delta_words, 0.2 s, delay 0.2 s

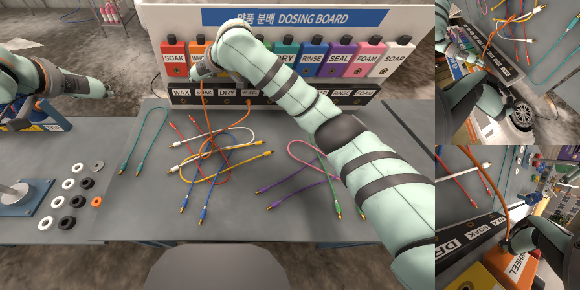R -43 287 481, 5 58 82, -96 27 -13, 5, tips 16 36 103, 15 54 92, 3 53 107. L -300 252 344, -42 59 69, -91 -27 -32, 0, tips 15 -31 90, 15 -47 92, 5 -36 62. Base. Head 0 45. Camera 1328, 0 81 59, 100 0 0

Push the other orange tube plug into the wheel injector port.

R right 4 down 3 away 14 tipaway 0 close 5t500527484i501492498m501489496 L right 0 tipaway 0t500500500i500500500m500500500 B500500500
